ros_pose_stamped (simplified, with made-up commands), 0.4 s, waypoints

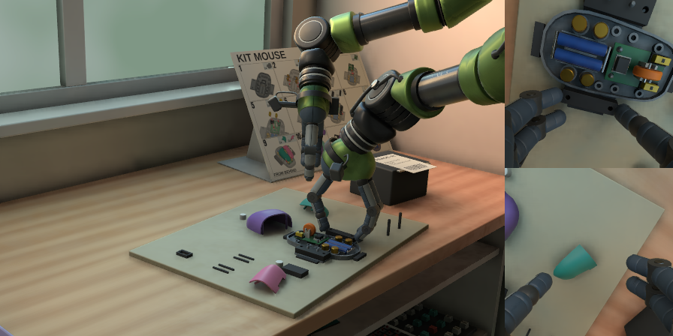R 532 -2 92, 0 0 -100, 52 -86 0, 71, tips 0 -44 146, 12 43 146, -12 43 147. L 396 100 33, -1 3 -100, 98 18 0, 47, tips 0 33 145, 12 -33 147, -12 -29 146. Base. Camera -137 1069 457, 58 -77 -29, -79 -61 3
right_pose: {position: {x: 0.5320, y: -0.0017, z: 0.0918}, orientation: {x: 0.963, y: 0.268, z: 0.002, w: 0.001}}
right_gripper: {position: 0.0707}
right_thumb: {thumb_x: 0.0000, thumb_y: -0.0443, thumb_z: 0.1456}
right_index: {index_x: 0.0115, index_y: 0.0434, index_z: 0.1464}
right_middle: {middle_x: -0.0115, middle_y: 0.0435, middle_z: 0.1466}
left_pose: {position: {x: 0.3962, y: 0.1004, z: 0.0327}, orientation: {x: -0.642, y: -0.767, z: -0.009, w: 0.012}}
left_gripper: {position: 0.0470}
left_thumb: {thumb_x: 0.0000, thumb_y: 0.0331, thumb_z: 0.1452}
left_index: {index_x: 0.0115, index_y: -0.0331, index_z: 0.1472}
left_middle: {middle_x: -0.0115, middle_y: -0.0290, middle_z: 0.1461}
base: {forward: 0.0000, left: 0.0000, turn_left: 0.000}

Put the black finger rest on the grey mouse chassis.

right_pose: {position: {x: 0.5317, y: -0.0016, z: 0.0918}, orientation: {x: 0.963, y: 0.268, z: 0.002, w: 0.001}}
right_gripper: {position: 0.0711}
right_thumb: {thumb_x: 0.0000, thumb_y: -0.0444, thumb_z: 0.1453}
right_index: {index_x: 0.0115, index_y: 0.0438, index_z: 0.1464}
right_middle: {middle_x: -0.0115, middle_y: 0.0438, middle_z: 0.1466}
left_pose: {position: {x: 0.3964, y: 0.0999, z: 0.0292}, orientation: {x: -0.641, y: -0.767, z: -0.009, w: 0.011}}
left_gripper: {position: 0.0326}
left_thumb: {thumb_x: 0.0000, thumb_y: 0.0294, thumb_z: 0.1447}
left_index: {index_x: 0.0115, index_y: -0.0273, index_z: 0.1465}
left_middle: {middle_x: -0.0115, middle_y: -0.0290, middle_z: 0.1462}
base: {forward: 0.0001, left: -0.0002, turn_left: 0.000}
